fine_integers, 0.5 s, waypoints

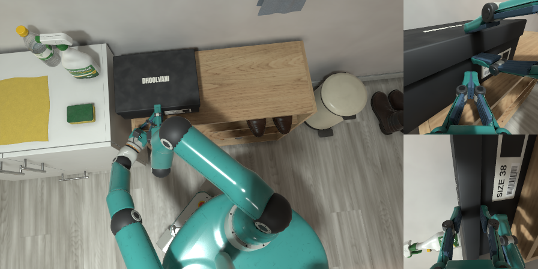R 570 -263 113, 68 -69 -23, -16 16 -97, 35. L 585 -242 53, 15 -97 -17, -98 -13 -12, 0. Camera 236 -109 1211, 13 -17 -98, -78 -62 0
56981,-26265,11298,-8171,19876,-15804,3504,58541,-24171,5333,13936,-13529,13149,0

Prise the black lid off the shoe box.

56411,-27269,16505,-8125,19721,-15817,34,56234,-18931,6165,13985,-13538,13136,0
